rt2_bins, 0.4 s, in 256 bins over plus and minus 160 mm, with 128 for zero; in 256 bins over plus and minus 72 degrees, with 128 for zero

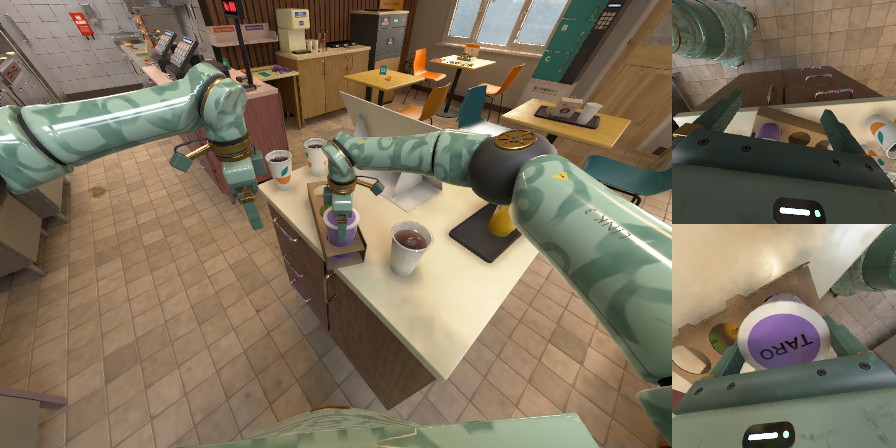R 545 -48 123, 0 0 -100, -100 6 0, 98. L 489 150 247, 0 -1 -100, 95 30 -1, 110. Base. Camera 107 -5 564, 70 -5 -71, -6 -100 0

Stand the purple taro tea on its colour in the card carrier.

0 128 128 126 128 128 128 0 128 128 128 128 128 128 0 128 128 128
